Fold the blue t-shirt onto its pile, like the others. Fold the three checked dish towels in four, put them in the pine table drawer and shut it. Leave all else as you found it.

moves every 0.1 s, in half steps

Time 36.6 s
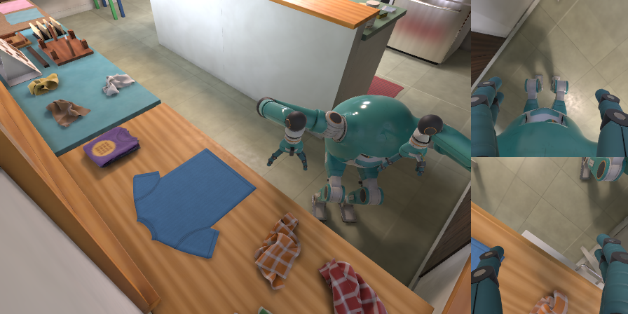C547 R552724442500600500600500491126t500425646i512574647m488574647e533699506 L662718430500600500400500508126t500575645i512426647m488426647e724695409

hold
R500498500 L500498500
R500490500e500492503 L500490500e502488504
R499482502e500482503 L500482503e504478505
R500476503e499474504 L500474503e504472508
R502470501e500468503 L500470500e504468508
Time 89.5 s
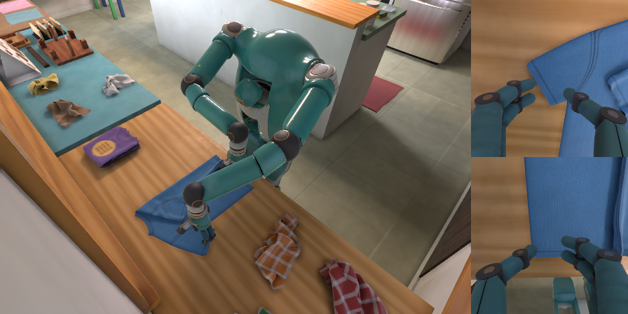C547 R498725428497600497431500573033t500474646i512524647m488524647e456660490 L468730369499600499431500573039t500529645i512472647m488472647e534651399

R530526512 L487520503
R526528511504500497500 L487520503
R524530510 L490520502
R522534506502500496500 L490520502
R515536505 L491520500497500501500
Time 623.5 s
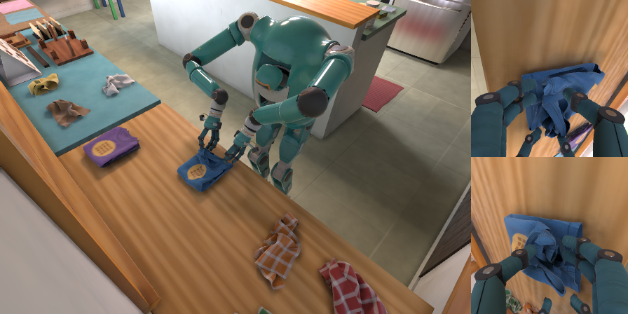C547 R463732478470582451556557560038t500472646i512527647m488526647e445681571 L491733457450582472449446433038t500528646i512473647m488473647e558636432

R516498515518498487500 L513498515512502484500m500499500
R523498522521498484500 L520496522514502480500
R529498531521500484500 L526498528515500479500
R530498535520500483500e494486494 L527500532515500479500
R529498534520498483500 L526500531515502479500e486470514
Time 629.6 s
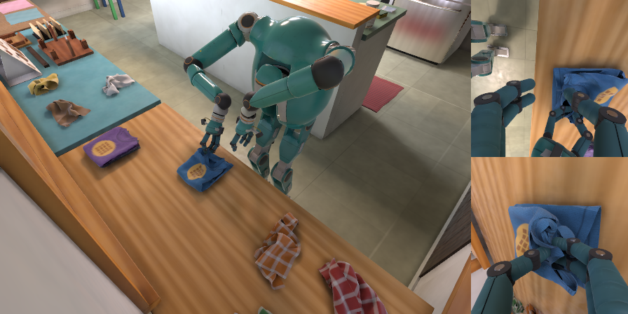C547 R464732469466580450555560559002t500492641i512511644m488511644e447681563 L502716464480598500435487425039t500529646i512472647m488472647e564612434

R501500501t500487506i500507503m500507504
Rt500493504i500502502m500502502
Rt500507498i500495499m500495499
Rt500520491i500486494m500486494
R500498500t500524488i500482492m500483492
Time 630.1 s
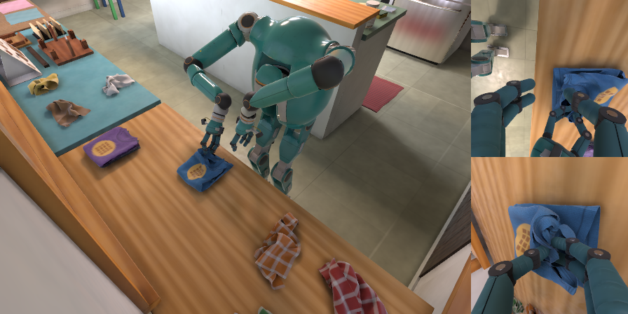C547 R464732470466580450555560559000t500494641i512509644m488508644e447681563 L502716464480598500435487425039t500529645i512472647m488472647e564612434

Rt500518491i500485494m500485494
Rt500518490i500484494m500485494
Rt500519489i500483493m500484493
R501500501t500520488i500482492m500483492
Ri500482491
Rm500483492
hold
Rt500521487
hold
Rm500482491
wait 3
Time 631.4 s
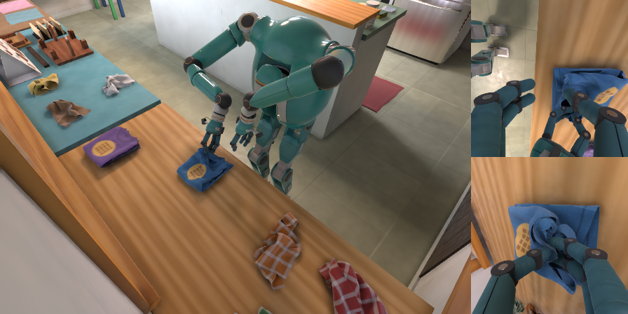C547 R465732470466580450555560559000t500495642i512508645m488507644e447681563 L502716464480598500435487425039t500529646i512472647m488472647e564612434

R494482494503498497500 L501500499
R489466489507498493500e489466489 L503502500
R486460486508498491500 L504502499
R486460486508498491500 L504502499
R486462486510498490500
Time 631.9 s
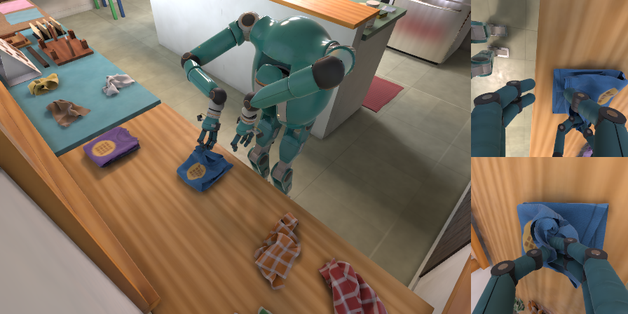C547 R462724467471584455557553562000t500495642i512508645m488507644e445674560 L503717463480598500435487425039t500529645i512472647m488472647e565612434

R484462485508498491500 L501500499
R484466485508500491500 L501500499
R483468483507500493500 L503500497
R483468483507498493500
R483468483507498493500 L501500499
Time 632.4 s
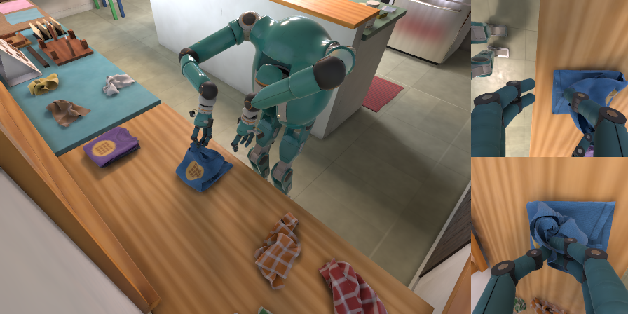C547 R458715464478589460560545566000t500495642i512508645m488507644e444666556 L503717463480598500435487425039t500529646i512472647m488472647e565612434

R481468482507500493500 L501500499
R480470480507500493500
R480470480507500493500 L501500499
R480472480507500493500
R480472480507498493500 L501500499
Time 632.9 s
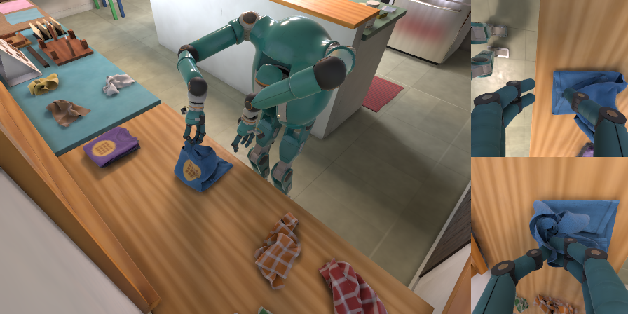C547 R452706458485593467563535569000t500495642i512508645m488507644e445660550 L504717462480598500435487425039t500529645i512472647m488472647e566612434

R478472479506498494500
R477476481506500494500 L501500499
R480478480506500494500
R486486486504500496500
hold
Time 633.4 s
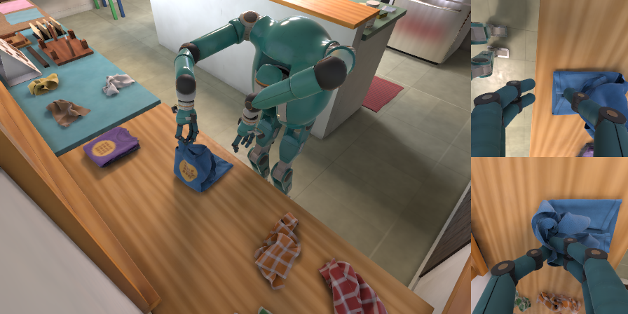C547 R447700453491595472564527572000t500495642i512508645m488507644e448655543 L504717462480598500435487425039t500529645i512472647m488472647e566612433

hold
hold
hold
hold
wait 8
L489498503494512503500t500501500i500499500
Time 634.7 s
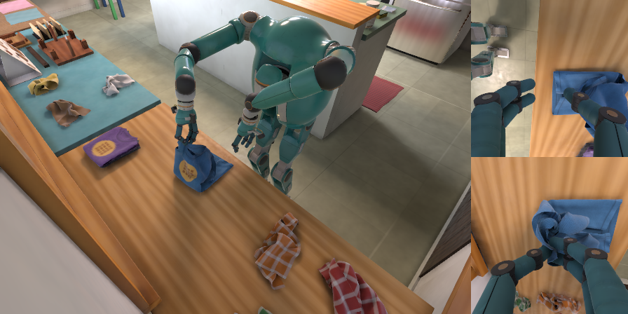C547 R447700453491595472564527571000t500495642i512508645m488507644e448655543 L504717462480598500435487425039t500529646i512472647m488472647e566612433

L477498506487524507500m500499500
L472496509483528509500t500501500
L472498509483528509500t500501500i500499500m500498500
L473498507483528509500t500501500i500499500m500499500
L475498506483528509500t500502500i500498500m500499500e478494514
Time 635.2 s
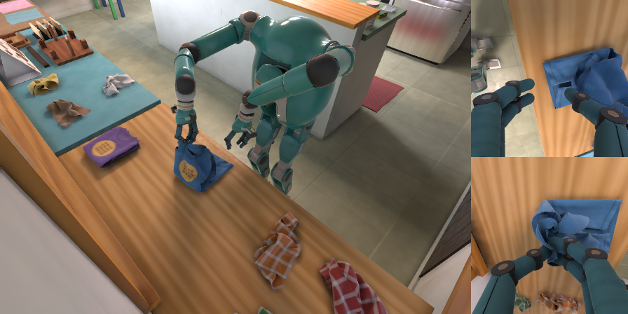C547 R447700453491595472564527571000t500495642i512508645m488507644e448655543 L497716464472596492421473446042t500530646i512471647m488471647e560612437

L473498505483528509500i500499500m500499500e479494516
L472500506483528509500i500499500e482500513
L472498506483528509500i500499500m500499500e483502512
R501502501 L475502506485528507500t500501500m500499500e483504509
L473500505485528510500i500499500m500499500e485504507
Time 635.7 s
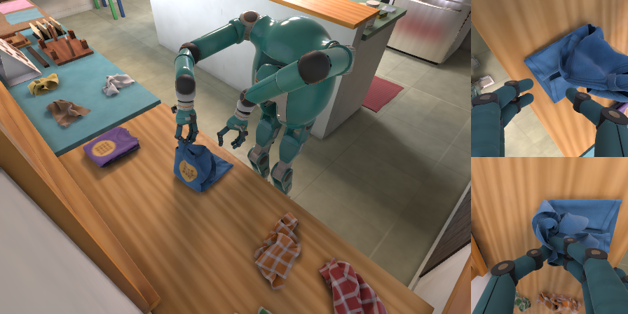C547 R447701453491596472564527572000t500495642i512508645m488507644e448655543 L489716465462592487412460473045t500532646i512470647m488470647e555611440

L472498503485528510500t500501500i500499500m500498500
L473500505483528509500i500499500
L473500505483528509500t500501500i500498500
L473500505483528509500t500501500
L473500502485528510500t500502500m500499500
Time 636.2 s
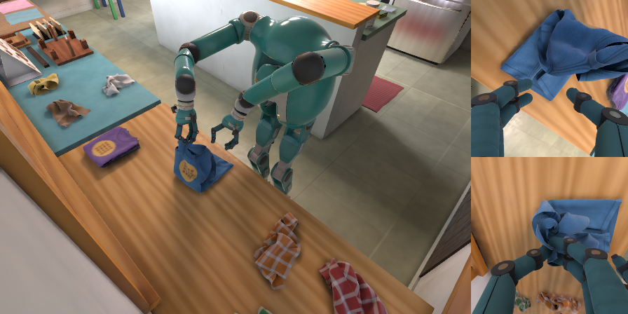C547 R447700453491595472564527571000t500495642i512508645m488507644e448655543 L481715466451586484413451504048t500533645i512468647m488468647e551613442

L473502502485528510500t500501500e490508504
L475502503483526509500t500501500i500499500m500498500
L475502503480522509500t500501500m500499500
L475504503479518510500t500502500i500498500m500498500
L476506505479516510500m500499500
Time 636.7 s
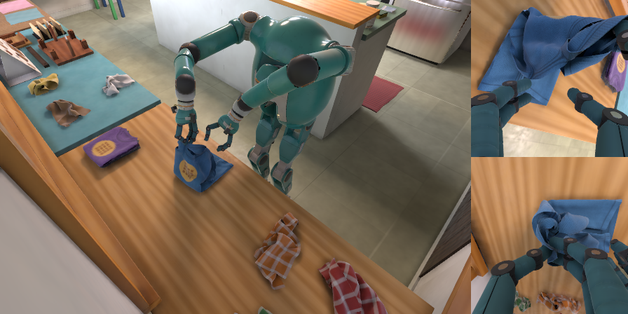C547 R447700453491595472564527571000t500495642i512508645m488507644e448655543 L474716467440578483422447532051t500535645i512467647m488467647e548616443

L476506505479516510500m500499500
L477508503479516510500m500499500
L476512502479516510500t500501500i500499500m500498500
L470514499478516512500e478526512
L465518496479516510500i500499500m500499500e478528514
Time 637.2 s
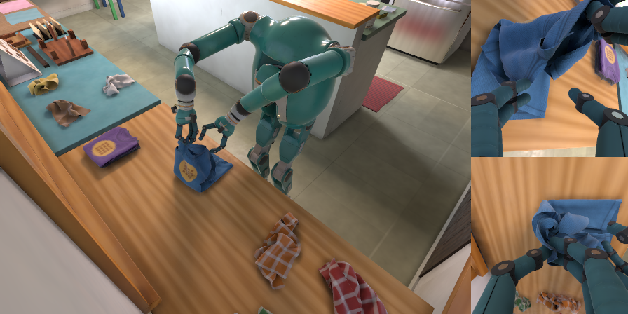C547 R447700453491595472564527571000t500495642i512508645m488507644e448655543 L467718467430568478433449554053t500536645i512465646m488465647e543623445

L447526485487510507500
L437532478e487554502
L459524485e493544496
L486508495
L499498499
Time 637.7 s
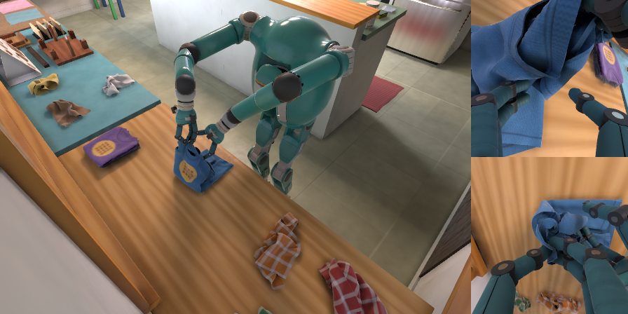C547 R447701453491596472564527571000t500495642i512508645m488507644e448655543 L456724464427564477437450559054t500536645i512465646m488465646e540632446

hold
hold
hold
hold
hold
hold
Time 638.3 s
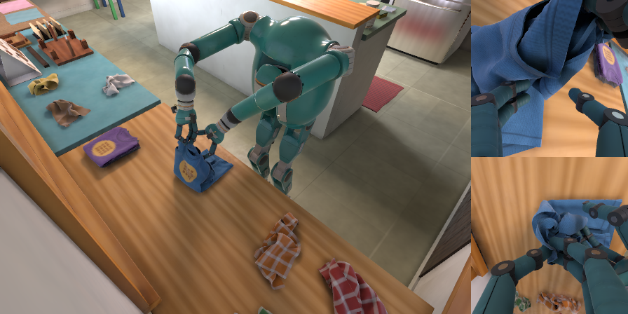C547 R447700453491595472564527571000t500495642i512508645m488507644e448655543 L456724464427564477437450559054t500536645i512465646m488465646e540632446

L490500493t500499500
L480500483t500499500
L480500483t500494499i500505499m500505499
L486500489t500499500i500502500m500502500
L493500496t500493499i500506500m500506500
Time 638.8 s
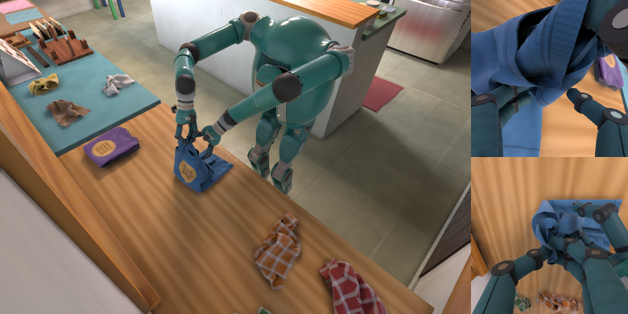C547 R447700453491595472564527571000t500495642i512508645m488507644e448655543 L452724461427564477437450559048t500533645i512468646m488467646e539633447

Lt500501501i500499501m500500501
hold
Lt500500501i500501500m500501500
Lt500499500
Lt500496500i500504500m500504500
Lt500495499i500503500m500503500
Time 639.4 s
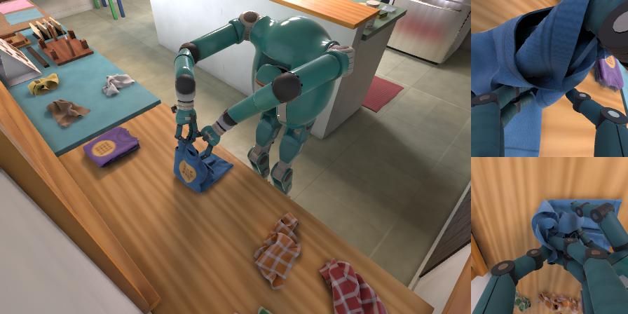C547 R447700453491595472564527571000t500495642i512508645m488507644e448655543 L452724461427564477437450559044t500531646i512470647m488470647e539633447

Lt500486496i500510498m500510498
Lt500495499i500504499m500504499
Lt500500501i500502500m500502500
Lt500498500i500503500m500503500
Lt500489497i500509498m500509498
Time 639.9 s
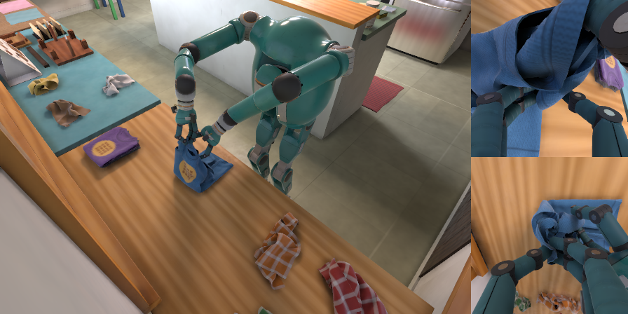C547 R447700453491595472564527571000t500495642i512508645m488507644e448655543 L452724461427564477437450559028t500522644i512477646m488477646e539633447

Lt500478491i500517495m500517495
Lt500474488i500521492m500521492
Lt500481491i500517494m500517494
Lt500490497i500511497m500510497
Lt500493498i500509498m500508498
Lt500490496i500512496m500510497
Lt500488495i500514495m500512496
Lt500487493i500515494m500513494
